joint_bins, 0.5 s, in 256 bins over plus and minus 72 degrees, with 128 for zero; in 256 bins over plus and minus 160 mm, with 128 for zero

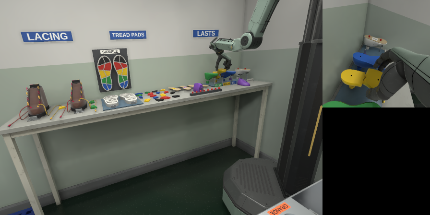R joints 49 17 82 -38 -87 101, 362 -514 964, 19 -24 -95, -82 -57 -2, 70, tips 19 10 149, 31 98 150, 8 100 150, -14 51 69. Torso joints 826. Base. Camera 292 1084 1111, 38 -87 -31, -92 -38 -7

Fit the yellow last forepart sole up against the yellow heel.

128 128 131 128 125 126 165 128 129 128 128 129 128 128 127 128 128 126 134 128 128 128 128
